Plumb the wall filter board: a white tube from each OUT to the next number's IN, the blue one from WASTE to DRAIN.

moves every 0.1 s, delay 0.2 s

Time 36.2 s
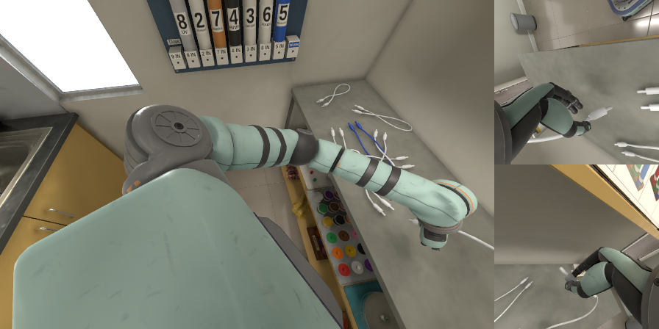C558 R645536288511598516582500442002t513529604i513550605m506538553e593497224 L623620272573559534501449586025t513480604i518442605m503442605e532583313 E554557

Rt504524490
L499498500500500500500
hold
hold
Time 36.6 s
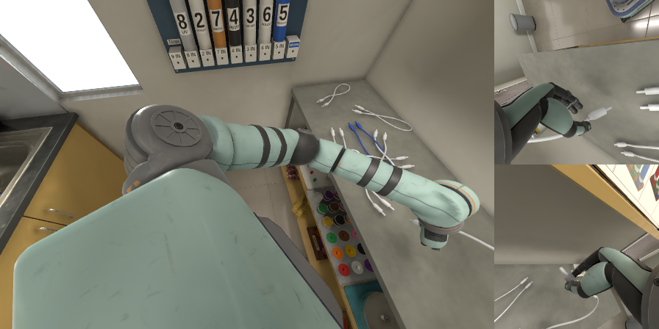C558 R645536288511598516582500442002t513529604i513550605m506538553e593497224 L623620272572560535502448585025t513480604i518442605m503442605e532583313 E554557

hold
hold
hold
hold
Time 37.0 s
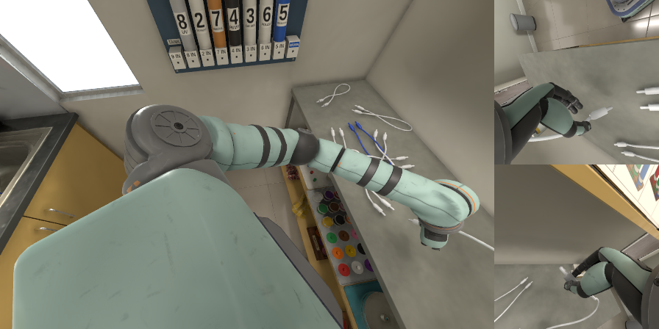C558 R645536288511598516582500442002t514528604i514549605m506538553e593497224 L623620272572560535502448586025t513480604i518442605m503442605e532583313 E554557

L502502501499500499500
L505505503499501498500
L505506503499501498500
Rt502525489i504477489 L505505504499501498500
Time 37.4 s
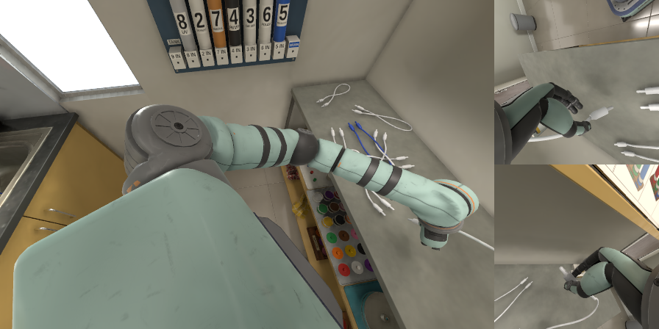C558 R645536288511598516582500442002t514528604i514549605m506538553e593497224 L624621272573559534501449586025t513480604i518442605m503442605e532583313 E554557

L503503503
L500500500
hold
Lt500497500i500503500m500502500
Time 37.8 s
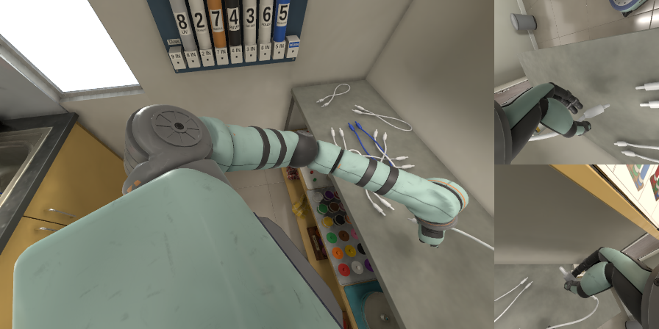C558 R645536288511598516582500442002t514528604i514550605m506538553e593497224 L627623274575558532501450586025t513480604i518442605m503442605e532584312 E554557

Lt500495500i500505500m500504500
Li500505500m500504500
Lt500496500i500506500m500505500
Lt500496500i500506500m500505500
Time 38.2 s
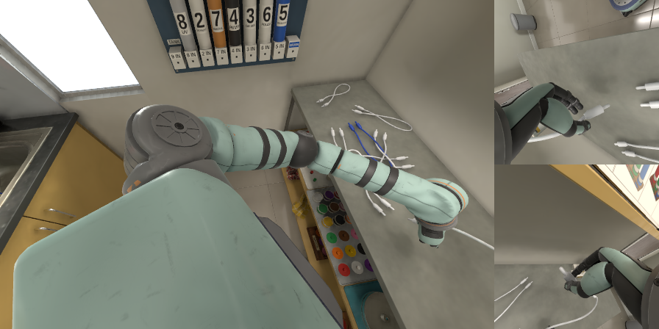C558 R645536288511598516582500442002t513528604i514550605m506538553e593497224 L627623274575558533501450586021t513478604i518445605m503443605e532584312 E554557

Lt500496500i500506500m500505500
Lt500496500i500506500m500505500
Lt500496500i500506500m500505500
Lt500495500i500501499m500505500
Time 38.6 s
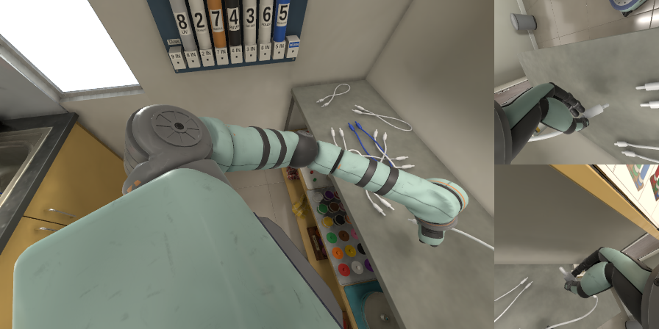C558 R645536288511598516582500442002t513528604i514550605m506538553e593497224 L627623274575558533501450586010t513473604i518451606m503449605e532584312 E554557

Lt500494500m500505500
Lt500493500m500505500
Lt500492500m500505500
Lt501491499m500506499
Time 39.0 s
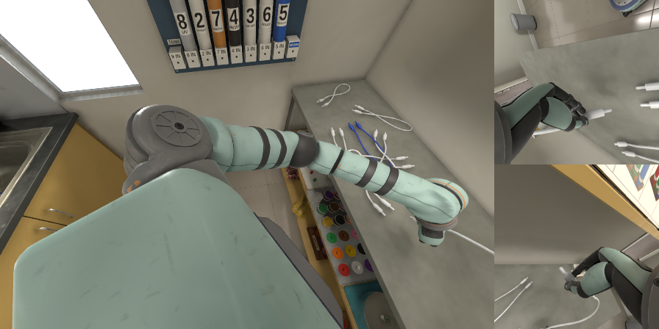C558 R645536288511598516582500442002t513528604i514550605m506538553e593497224 L627623274575558533501450586004t512470605i518453606m503455605e532584312 E554557

Lt501490498m500503499
Lt502484496i499507499m501507497
Lt502485496
Lt502485496
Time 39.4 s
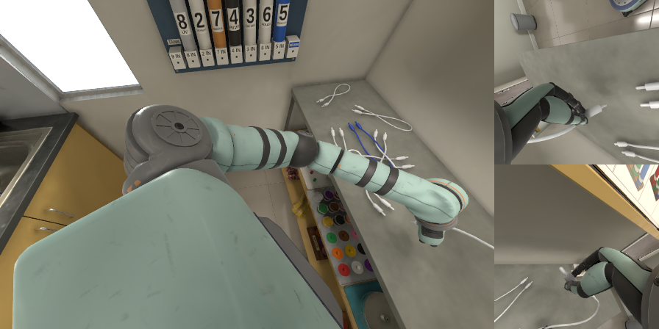C558 R645536288511598516582500442002t513528604i514550605m506538553e593497224 L627623274575558533501450586002t512469606i518453605m503456607e532584312 E554557

Li500505498m500508497
hold
Lt501484495m500509496
Li500503499
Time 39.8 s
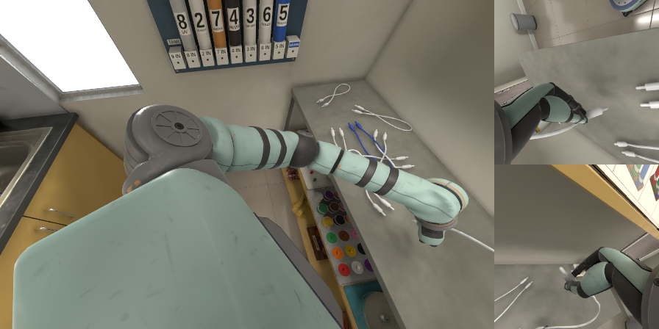C558 R645536288511598516582500442002t513528604i514550605m506538553e593497224 L627623274575558533501450586000t512467606i517458605m503455607e532584312 E554557

hold
Li499504499
Lt502485495
Rt504525489i504477488 Lt501486496
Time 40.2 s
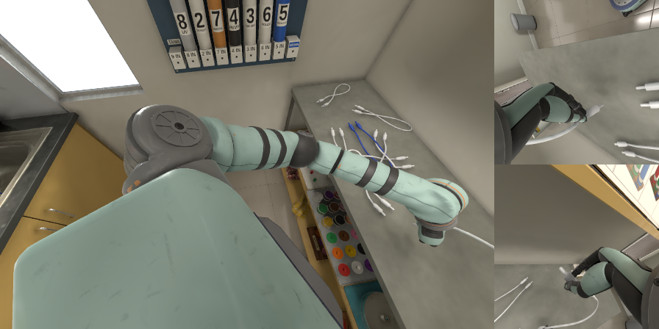C558 R645536288511598516582500442002t513528604i514550605m506538553e593497224 L627623274575558533501450586000t512465606i518458605m502455608e532584312 E554557

hold
hold
Lm502509496
Lt502485496i500505498
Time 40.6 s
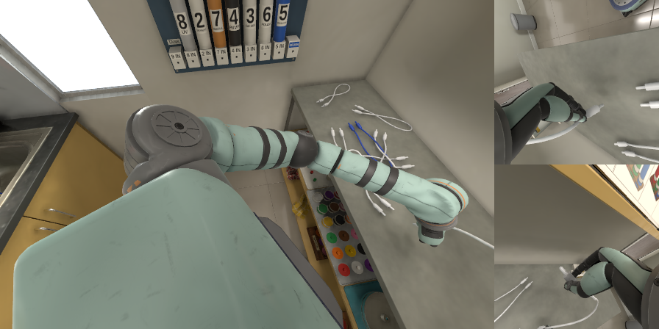C558 R645536288511598516582500442002t514528604i513549605m506538553e593497224 L627623274575558533501450586000t512465606i517458605m502455608e532584312 E554557

Lm502510496
hold
Lm502509496
Lt501492497i500500499m501503496
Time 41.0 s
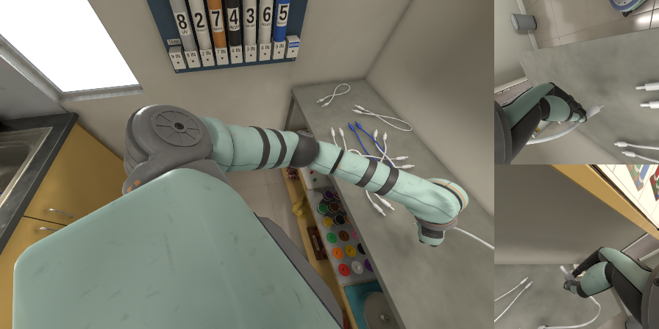C558 R645536288511598516582500442002t515528604i513549604m506538553e593497224 L627623274575558533501450586000t512465606i518458605m502456608e532584312 E554557

Lt500505499i500491500m501493498
Lt500514499i501485501m500487498
Rt501525489 Lt500516499i500486501m501487498
Li500491500m500491499
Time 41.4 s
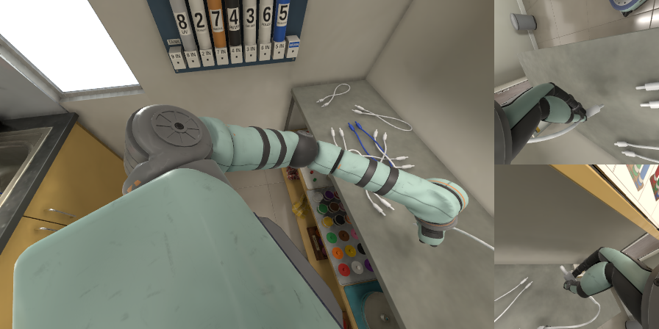C558 R645536288511598516582500442002t515528604i513549604m506538553e593497224 L627623274575558533501450586000t513464605i518456605m503454607e532584312 E554557

Lt500506500
Lt500502500m500499500
L497497500
L492494497
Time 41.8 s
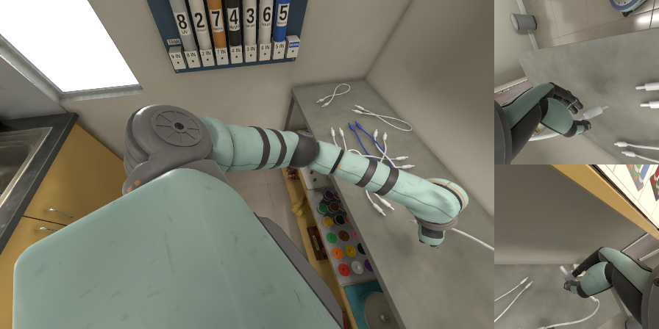C558 R645536288511598516582500442002t514528604i513549604m506538553e593497224 L627623274575558533501450586025t513479604i518442605m503442605e532584312 E554557

L488491495
L491492497499500499500
hold
L499498500500500500500
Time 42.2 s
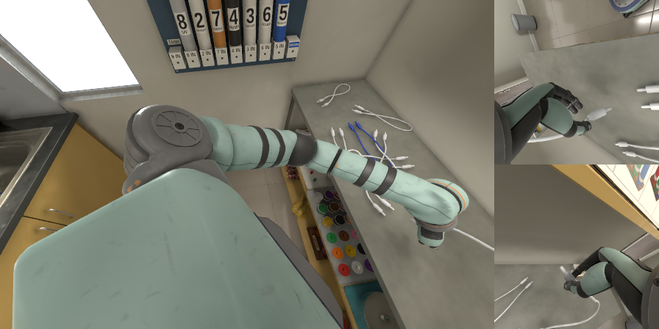C558 R645536288511598516582500442002t514528604i513549604m506538553e593497224 L624621273575558533501450586026t513480605i518442605m504441605e531584314 E554557

hold
hold
hold
hold
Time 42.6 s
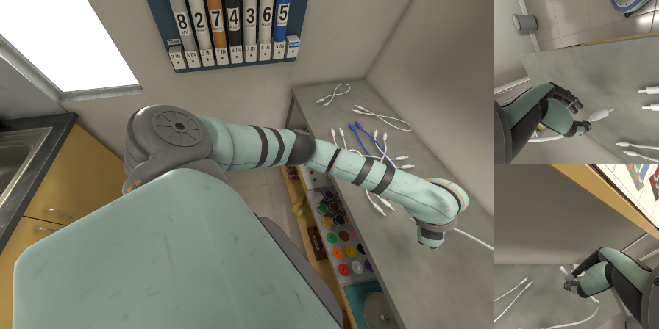C558 R645536288511598516582500442002t514528604i513549604m506538553e593497224 L623621273575558532501450587026t513480605i518442605m504441605e530584314 E554557

hold
L502502502500501499500
L506505504500501498500
L507506505501501498500
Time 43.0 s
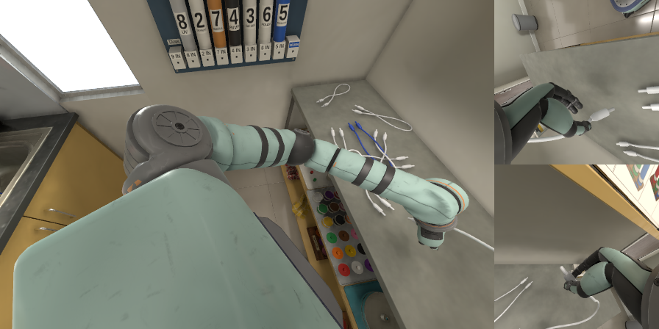C558 R645536288511598516582500442002t514528604i513549604m506538553e593497224 L623621273575558532501450587026t513480605i518442605m504441605e530584314 E554557

L506505505501501498500
Rt501525489 L503502502500501499500
L500499500
hold
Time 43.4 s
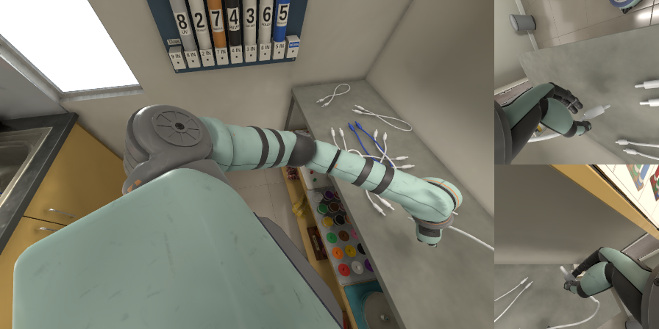C558 R645536288511598516582500442002t514528604i513549604m506538553e593497224 L627624275577555531501449586026t513480605i518442605m504441605e531584313 E554557

Lt500497500i500502500m500503500
Lt500494500i500504500m500505500
Li500504500m500505500
Lt500495500i500504500m500505500
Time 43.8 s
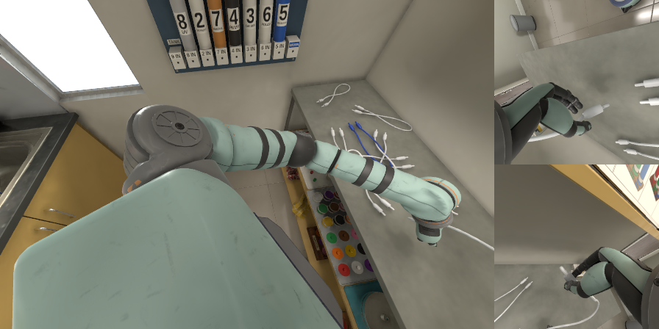C558 R645536288511598516582500442002t514528604i513549604m506538553e593497224 L627624275577556531502450586025t513479605i518442605m504442605e531584313 E554557

Lt500496500i500505500m500505500
Lt499496500m500505500
Lt499495500i500505500m500505500
Lt500495500i500505500m500505500
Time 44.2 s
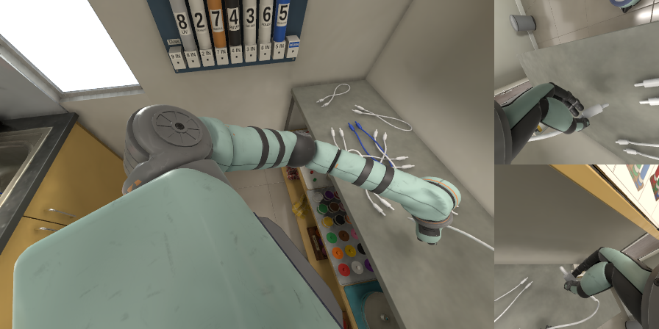C558 R645536288511598516582500442002t514528604i513549604m506538553e593497224 L627624275577556531502450586013t513473605i518447605m504448605e531584313 E554557

Lt500495500i500504500m500505500
Lt500499500i499500500m500505500
Lm500505500
Lm500505500
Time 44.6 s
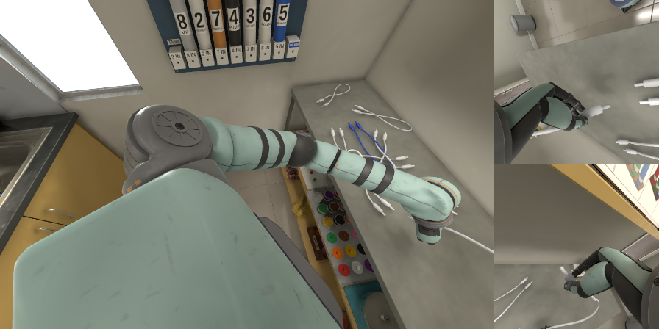C558 R645536288511598516582500442002t514528604i513549604m506538553e593497224 L627624275577556531502450586005t512470605i518451606m504454605e531584313 E554557

Lt501496499i500503499m500502500
Lt501490497i500507498m500501498
Rt501525489 Lt501488497i500508498m500502498
Lt501489497
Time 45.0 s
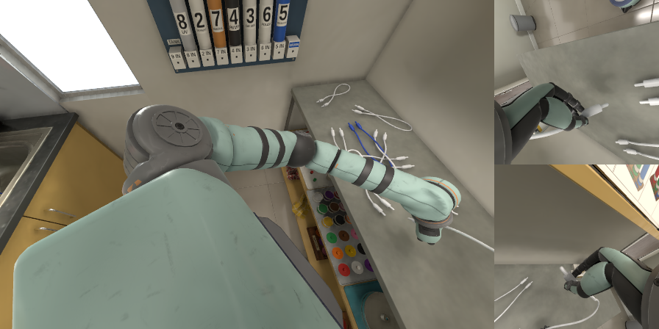C558 R645536288511598516582500442002t514528604i513549604m506538553e593497224 L627624275577556531502450586004t512470605i517450606m503459606e531584313 E554557

hold
Lt501490496i499508497
Lt501489496i499509497
Lm501504498
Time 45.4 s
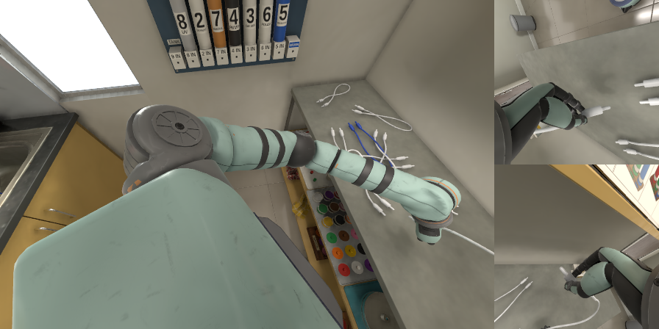C558 R645536288511598516582500442002t513528604i513549604m506538553e593497224 L627624275577556531502450586001t512468605i518451606m503458605e531584313 E554557

hold
Lt502488496
Li500509497m500504498
R499501499499500500500 L493489503501501500500t502487496
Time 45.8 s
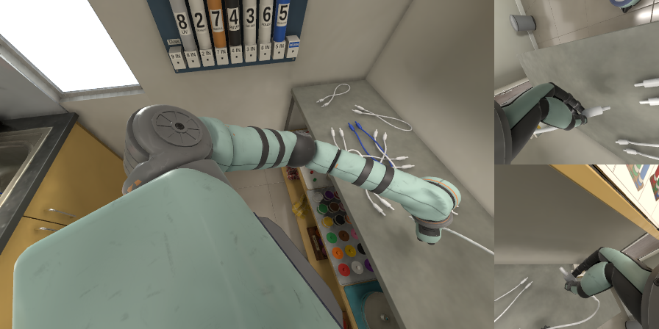C558 R645536288511598516582500442002t513528604i513549604m506538553e593497224 L627624275577556531502450586001t512468605i517451606m504458605e531584313 E554557

R500506498498500501500 L483472510504504501500i499510497
R500509499497500502500 L477460515506506501500t502486495i499510496
R500510499497500502500 L475456516506506501500t502484494i499511495m500505497
R500510499497499502500 L474456516506506501500t502482493i499513495m500506497e493481527
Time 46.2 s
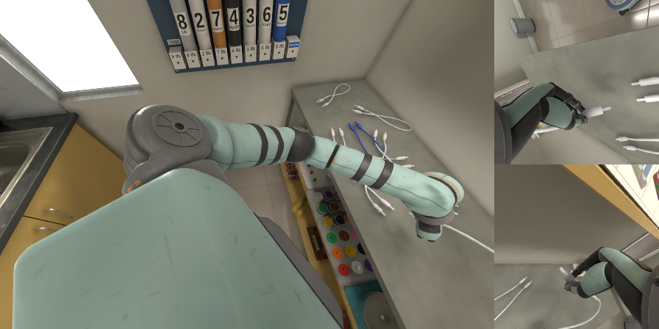C558 R646537288510598515582500442002t513528604i513549604m506538553e593497225 L624618277578555530504447585001t512468605i518451606m504458605e529583318 E554557

R501510498497499502500 L475456516506506501500t503481493i499514495
R501510497497500502500 L475455515506506502500t503481492
R501509497497500502500 L475453516507506502500m501506497
R501510497497499501500 L476452517507506502500
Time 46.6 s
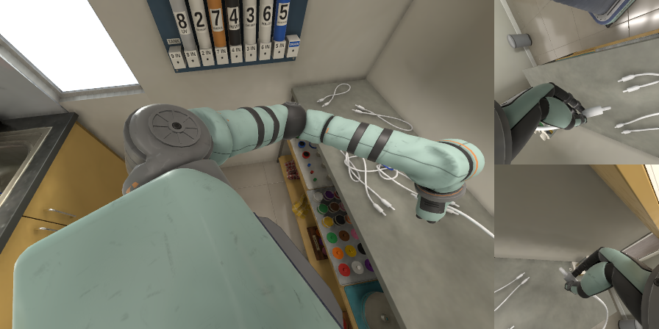C558 R646542287507599510582500443002t513528604i513549604m506538553e594500226 L613599284580553528512440579000t512467605i518451606m503458605e526574330 E554557

R501510498497499501500 L479451517508505503500
R501510498497499502500 L482452516509505503500
R501510497497499502500 L486454516510504503500
R502510497498500502500 L490454516510503503500
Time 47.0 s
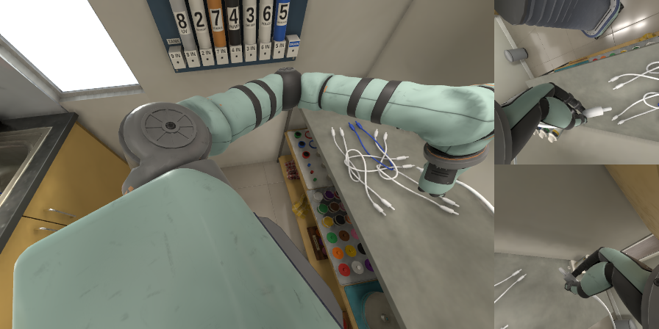C558 R647547286504600505583499444002t513528604i513549604m506538553e595502228 L603579291581553527521432570000t512467605i518452606m503458605e522557340 E554557

R502510497498500502500 L494454515511503503500
R501510497497499502500 L497456514512502504500e502462495
R501511497497499502500 L501457514513501504500
R501511497497499501500 L505458514514501504500
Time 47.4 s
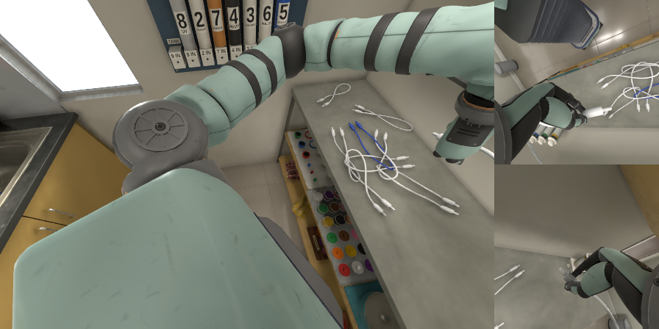C558 R648553285501600501583500444002t513528604i513549604m506538553e596505229 L598559299580552530528423557000t512467605i518452606m503458605e521539342 E554557

R501511497497499501500 L508460514515500504500
R501510498498499502500 L511457514516499504500
R501510498498500502500 L513455515517499504500
R501510497497500502500 L513454515517499504500
